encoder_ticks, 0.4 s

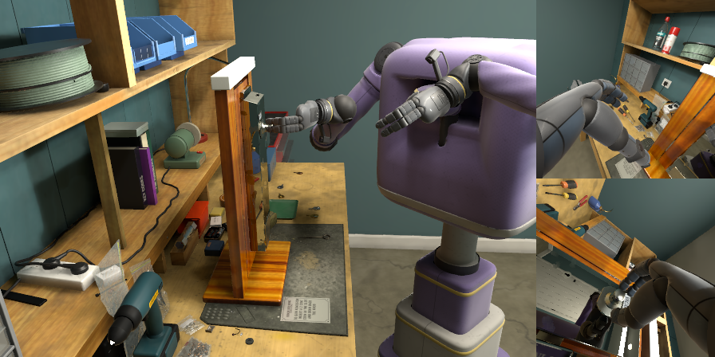R joints 29 32 -37 132 -27 -71 -28, 508 -241 432, 74 -67 -4, 67 73 15, 33, tips 17 16 105, 26 64 106, 7 64 106. L joints 87 33 -77 138 -148 93 -34, 422 39 473, 43 -70 -58, -87 -50 -4, 83, tips 17 11 104, 26 -92 107, 7 -92 107. Torso joints 567. Camera 1137 591 718, -54 -75 -38, -80 60 -5
2382,2410,1631,3545,1743,1242,1730,33,17,16,105,26,64,106,7,64,106,3036,2428,1168,3623,359,3105,1660,83,17,11,104,26,-92,107,7,-92,107,567

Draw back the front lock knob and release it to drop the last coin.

2373,2414,1628,3539,1743,1251,1733,33,17,15,105,26,64,106,7,64,106,3036,2428,1168,3623,359,3105,1660,83,17,11,104,26,-92,107,7,-92,107,567
